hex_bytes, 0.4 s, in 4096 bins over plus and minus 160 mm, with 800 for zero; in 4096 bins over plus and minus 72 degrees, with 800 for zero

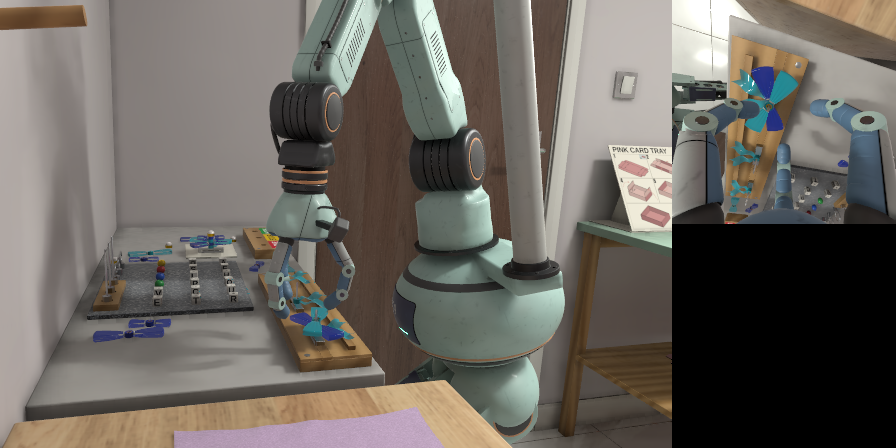R -38 245 705, 0 100 -1, -100 0 -3, 65, tips 0 -39 143, 36 21 145, -36 20 144. Base. Camera 314, 1 19 98, 100 -4 0

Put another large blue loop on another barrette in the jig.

7FABE87DE7FA80547B81A800800800800800800800800800800800800
